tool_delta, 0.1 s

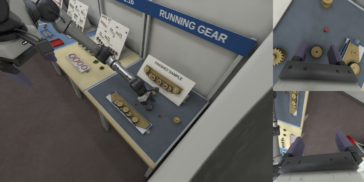R -268 262 295, 6 100 3, -26 4 -97, 94. L 138 745 523, 60 74 -30, -45 0 -89, 61. Base. Camera 799, 4 76 65, 100 -5 0

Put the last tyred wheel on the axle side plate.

R500500500 L499500501500500500500 B500500500
